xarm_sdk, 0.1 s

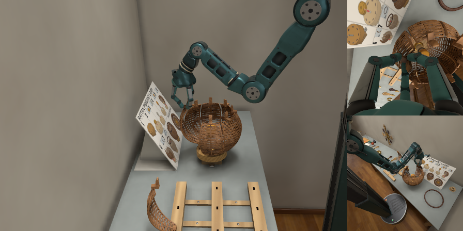R 535 -16 275, -3 -1 -100, -97 -26 3, 14, tips 0 -18 152, 13 7 152, -12 7 152. Base. Camera 99 1186 855, 34 -83 -44, -93 -35 -7
arm.set_servo_cartesian([535.2, -16.2, 275.4, 178.3, -0.3, -75.1])
arm.set_gripper_position(81)
arm.move_thumb(0.0, -17.7, 152.0)
arm.move_index(12.6, 7.3, 152.0)
arm.move_middle(-12.0, 6.9, 151.6)
base.move(0.0, 0.0, 0.0)

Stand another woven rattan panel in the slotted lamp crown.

arm.set_servo_cartesian([531.3, -17.5, 270.3, 178.3, -0.3, -75.1])
arm.set_gripper_position(1)
arm.move_thumb(0.0, 3.0, 141.0)
arm.move_index(-12.4, -8.8, 134.0)
arm.move_middle(11.9, -7.0, 134.6)
base.move(-0.1, 0.0, 0.0)
